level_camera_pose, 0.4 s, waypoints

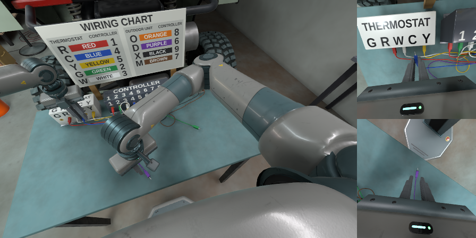R -127 556 171, 0 100 0, -73 0 -68, 25. L -440 560 402, 0 100 2, 92 -1 38, 11. Base. Camera 636, 0 82 58, 100 0 0
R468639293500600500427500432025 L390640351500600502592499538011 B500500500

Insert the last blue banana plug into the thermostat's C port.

R468639292500600500426500432025 L387647354499600503595500532000
